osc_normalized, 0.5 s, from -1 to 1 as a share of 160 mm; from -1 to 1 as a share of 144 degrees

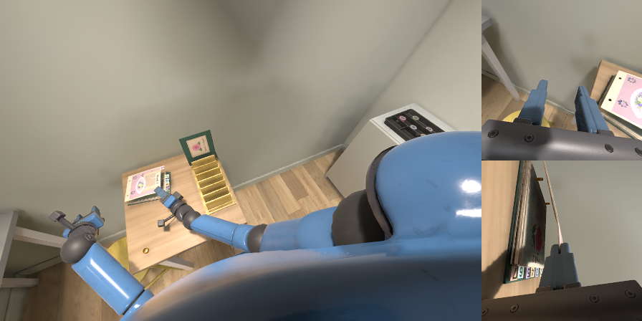R 546 201 869, 85 52 -4, -4 15 99, 2. L 499 442 939, 76 32 -56, 35 -94 -5, 42. Base. Camera 96 -25 1620, 52 -20 -83, -36 -93 0

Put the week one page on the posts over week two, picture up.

[-0.002, -0.005, -0.046, 0.001, 0.003, 0.000, 1.00, 0.000, 0.000, 0.000, 0.000, 0.000, 0.000, 0.11, 0.000, 0.000, 0.000]
